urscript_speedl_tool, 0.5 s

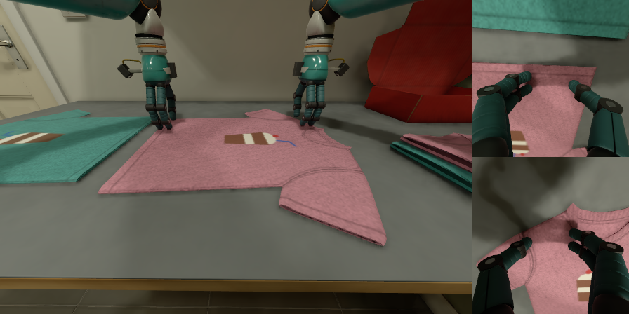R 188 134 442, -1 100 1, 4 1 -100, 57, tips 0 -38 145, 12 36 146, -12 36 146. L -184 136 419, 0 100 0, -5 1 100, 58, tips 0 38 145, 12 -37 146, -12 -37 146. Base. Head 0 31. Camera 161, 0 52 85, 100 0 0

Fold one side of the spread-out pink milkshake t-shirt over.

speedl(in_tool([0.000, 0.000, 0.014, 0.00, 0.00, 0.00]), a=5) # right
rq_move(139) # right
set_thumb([0.000, 0.000, 0.000]) # right
set_index([0.000, 0.000, 0.000]) # right
set_middle([0.000, 0.000, 0.000]) # right
speedl(in_tool([0.000, 0.000, 0.014, 0.00, 0.00, 0.00]), a=5) # left
rq_move(138) # left
set_thumb([0.000, 0.000, 0.000]) # left
set_index([0.000, 0.000, 0.000]) # left
set_middle([0.000, 0.000, 0.000]) # left
set_base([0.000, 0.000, 0.000])
set_head([0.00, 0.00])
